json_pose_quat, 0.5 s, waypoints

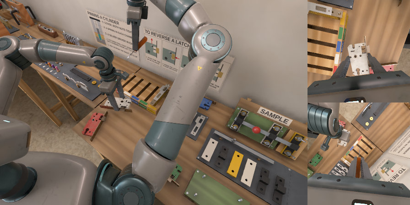R 615 -185 1163, -1 10 -99, 100 0 -1, 15. L 480 -95 923, -4 -8 -100, -98 20 3, 69. Base. Camera -2 -299 1537, 62 4 -78, 5 -100 -1
{"right": {"position": [0.615, -0.185, 1.163], "rotation": [0.039, -0.706, -0.707, -0.033], "gripper": 0.015}, "left": {"position": [0.480, -0.095, 0.923], "rotation": [0.041, 0.633, -0.772, 0.016], "gripper": 0.069}, "base": [0.000, 0.000, 0.000]}

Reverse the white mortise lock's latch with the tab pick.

{"right": {"position": [0.608, -0.175, 1.160], "rotation": [0.038, -0.706, -0.707, -0.032], "gripper": 0.000}, "left": {"position": [0.483, -0.035, 0.956], "rotation": [0.129, 0.866, -0.479, 0.057], "gripper": 0.059}}
